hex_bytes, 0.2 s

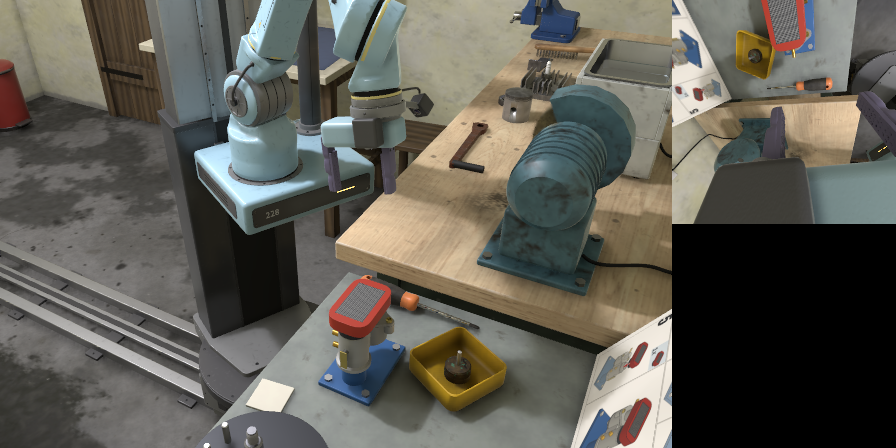R 57 395 683, 10 97 -23, -86 20 46, 72. Base. Camera 652, -1 56 83, 100 2 0

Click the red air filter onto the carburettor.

done
